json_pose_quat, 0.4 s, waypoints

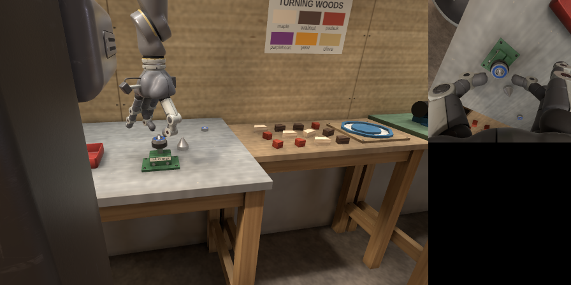R 450 -175 927, 0 0 -100, 86 52 0, 47, tips 0 -36 159, 30 113 167, 0 34 161, -30 108 169. Camera -229 -137 1169, 88 -27 -38, -28 -96 2
{"arm": {"position": [0.450, -0.175, 0.927], "rotation": [0.001, 0.492, 0.870, 0.000], "gripper": 0.047, "thumb": [0.000, -0.036, 0.159], "index": [0.030, 0.113, 0.167], "middle": [0.000, 0.034, 0.161], "ring": [-0.030, 0.108, 0.169]}}

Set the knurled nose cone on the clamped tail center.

{"arm": {"position": [0.509, -0.226, 0.933], "rotation": [-0.002, 0.558, 0.830, -0.003], "gripper": 0.049, "thumb": [0.000, -0.037, 0.159], "index": [0.030, 0.126, 0.156], "middle": [0.000, 0.035, 0.161], "ring": [-0.030, 0.124, 0.157]}}
